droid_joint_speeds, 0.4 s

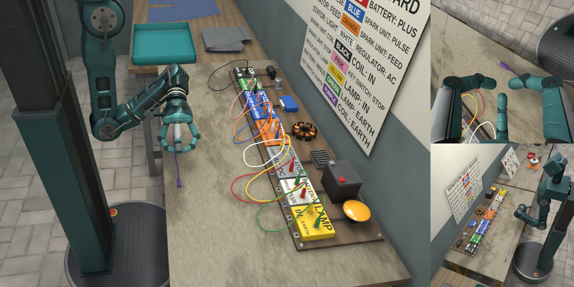R joints -13 -14 139 -86 -112 -121, 252 -145 83, -1 -56 -83, 6 83 -56, 24, tips 0 -20 136, 18 10 136, -17 10 136. Torso joints 637. Base. Camera 233 -894 755, 13 75 -65, 99 -14 3

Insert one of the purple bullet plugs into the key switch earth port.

[0.19, -0.06, -0.25, 0.15, 0.08, 0.26, 0.84, 0.000, 0.000, 0.000, 0.000, 0.000, 0.000, 0.000, 0.000, 0.000, 0.000, 0.000, 0.000, 0.000]
